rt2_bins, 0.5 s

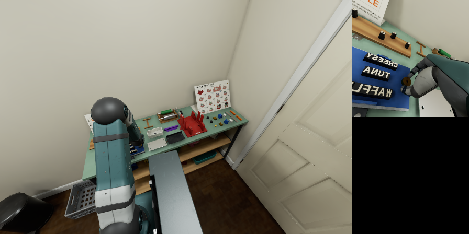R 40 -504 38, 11 -3 -99, -23 -97 0, 16, tips 15 26 124, 15 69 125, 6 44 73. Base. Head -105 41. Camera -82 92 797, -20 -73 -66, -97 26 0

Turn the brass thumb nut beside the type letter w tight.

0 142 129 128 133 149 165 214 128 128 128 128 128 128 128 128 128 128 128 128 128 128
